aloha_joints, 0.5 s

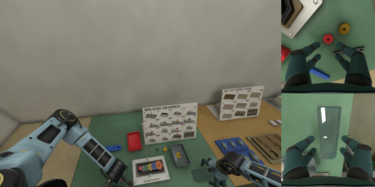R joints 52 74 -101 106 -118 49 27, 323 -360 61, 0 0 -100, -96 -28 0, 67, tips 18 -41 131, 19 41 131, -19 41 131, -19 -41 131. L joints 64 36 -133 121 -146 68 -91, 213 165 47, 5 13 -99, -93 36 0, 39, tips 18 27 131, 19 -28 131, -19 -28 131, -19 28 131. Torso joints 831. Base. Camera 136 15 779, 74 15 -66, 20 -98 0
[1.112, 0.620, -2.314, 2.108, -2.549, 1.189, -1.586, 0.35, 0.018, 0.027, 0.131, 0.019, -0.028, 0.131, -0.019, -0.028, 0.131, -0.019, 0.028, 0.131, 0.908, 1.300, -1.766, 1.848, -2.066, 0.848, 0.471, 0.60, 0.018, -0.041, 0.131, 0.019, 0.041, 0.131, -0.019, 0.041, 0.131, -0.019, -0.041, 0.131, 0.831, 0.000, 0.000, 0.000]

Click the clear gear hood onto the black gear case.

[1.112, 0.620, -2.314, 2.108, -2.550, 1.189, -1.586, 0.34, 0.018, 0.027, 0.131, 0.019, -0.028, 0.131, -0.019, -0.028, 0.131, -0.019, 0.028, 0.131, 0.908, 1.296, -1.765, 1.850, -2.071, 0.852, 0.480, 0.60, 0.018, -0.042, 0.131, 0.019, 0.042, 0.131, -0.019, 0.041, 0.131, -0.019, -0.041, 0.131, 0.831, 0.000, 0.000, 0.000]
